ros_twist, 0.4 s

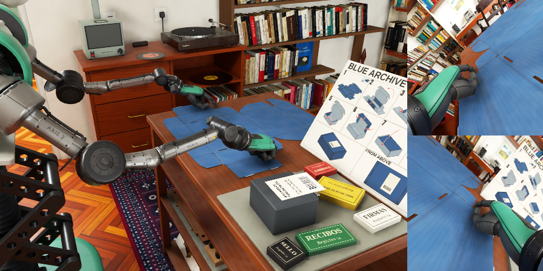R 731 -250 719, 26 3 -96, 96 8 26, 0, tips 33 78 94, 29 112 121, 5 40 64, -10 38 59, -22 37 54. L 731 203 720, 26 -2 -97, -96 9 -26, 0, tips 33 -78 94, 28 -112 121, 5 -40 64, -10 -38 59, -22 -37 54. Base. Camera 188 -1024 1298, 37 81 -46, 91 -42 -2

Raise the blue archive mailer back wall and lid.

right_twist: {linear: {x: -0.026, y: 0.013, z: 0.000}, angular: {x: 0.00, y: 0.00, z: 0.00}}
right_gripper: {position: 0.000}
right_thumb: {thumb_x: 0.000, thumb_y: 0.000, thumb_z: 0.000}
right_index: {index_x: -0.002, index_y: -0.006, index_z: 0.001}
right_middle: {middle_x: 0.000, middle_y: 0.000, middle_z: 0.000}
right_ring: {ring_x: 0.000, ring_y: 0.000, ring_z: 0.000}
right_little: {little_x: 0.000, little_y: 0.000, little_z: 0.000}
left_twist: {linear: {x: -0.026, y: -0.008, z: -0.003}, angular: {x: 0.00, y: 0.00, z: 0.00}}
left_gripper: {position: 0.000}
left_thumb: {thumb_x: 0.000, thumb_y: 0.000, thumb_z: 0.000}
left_index: {index_x: 0.000, index_y: 0.003, index_z: 0.001}
left_middle: {middle_x: 0.000, middle_y: 0.000, middle_z: 0.000}
left_ring: {ring_x: 0.000, ring_y: 0.000, ring_z: 0.000}
left_little: {little_x: 0.000, little_y: 0.000, little_z: 0.000}
cmd_vel: {linear: {x: 0.000, y: 0.000}, angular: {z: 0.000}}
